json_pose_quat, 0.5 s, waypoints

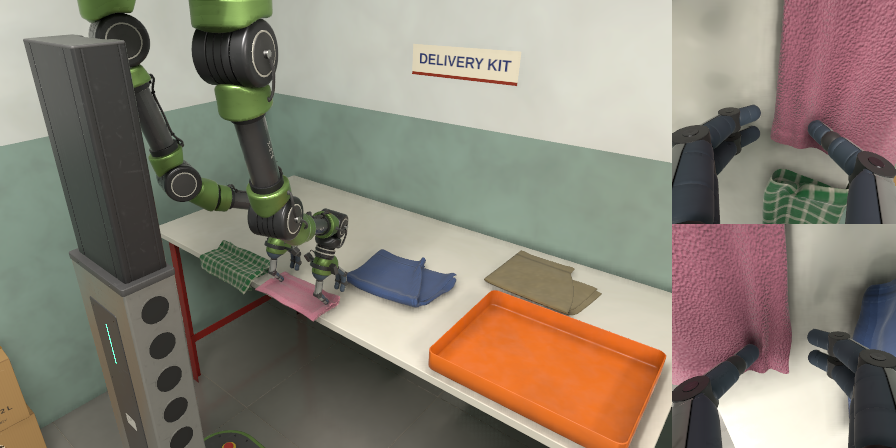R 454 -90 831, 27 0 -96, 96 1 27, 48, tips 0 -34 146, 12 31 146, -12 31 146. L 451 110 831, 27 1 -96, -96 -1 -27, 47, tips 0 33 146, 12 -31 146, -12 -31 146. Base. Camera -517 -1016 1704, 66 62 -43, 67 -74 -2
{"right": {"position": [0.454, -0.090, 0.831], "rotation": [0.096, 0.696, 0.705, 0.096], "gripper": 0.048, "thumb": [0.000, -0.034, 0.146], "index": [0.012, 0.031, 0.146], "middle": [-0.012, 0.031, 0.146]}, "left": {"position": [0.451, 0.110, 0.831], "rotation": [0.097, -0.705, 0.696, -0.095], "gripper": 0.047, "thumb": [0.000, 0.033, 0.146], "index": [0.012, -0.031, 0.146], "middle": [-0.012, -0.031, 0.146]}, "base": [0.000, 0.000, 0.000]}

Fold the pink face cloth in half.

{"right": {"position": [0.455, -0.090, 0.841], "rotation": [0.097, 0.696, 0.705, 0.098], "gripper": 0.057, "thumb": [0.000, -0.037, 0.146], "index": [0.012, 0.036, 0.146], "middle": [-0.012, 0.036, 0.146]}, "left": {"position": [0.453, 0.110, 0.842], "rotation": [0.099, -0.705, 0.695, -0.096], "gripper": 0.057, "thumb": [0.000, 0.038, 0.145], "index": [0.012, -0.036, 0.146], "middle": [-0.012, -0.036, 0.146]}}
